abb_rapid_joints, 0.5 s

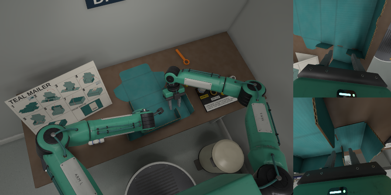R joints 68 34 -91 80 99 -97 47, 522 -198 48, -56 1 -83, 0 -100 -1, 42. L joints 87 20 -114 111 61 -70 10, 504 23 92, 27 0 -96, -96 0 -27, 62. Torso joints 700. Base. Camera 270 161 1163, 30 -19 -94, -36 -93 8
T_ROB_R: MoveAbsJ [68.1,33.6,-91.4,80.4,99.2,-96.5,47.1], vmax, fine, tool0;
T_ROB_R: g_MoveTo 42.0;
T_ROB_L: MoveAbsJ [87.3,19.6,-113.5,111.4,61.3,-70.4,10.4], vmax, fine, tool0;
T_ROB_L: g_MoveTo 62.3;
Set_torso [700.2];
Set_base [0.0,0.0,0.0];

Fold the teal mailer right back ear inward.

T_ROB_R: MoveAbsJ [69.5,21.6,-91.1,53.8,98.9,-100.8,32.7], vmax, fine, tool0;
T_ROB_R: g_MoveTo 23.8;
T_ROB_L: MoveAbsJ [87.0,19.5,-113.9,111.5,60.5,-70.2,10.9], vmax, fine, tool0;
T_ROB_L: g_MoveTo 62.9;
Set_base [-0.1,0.1,0.0];
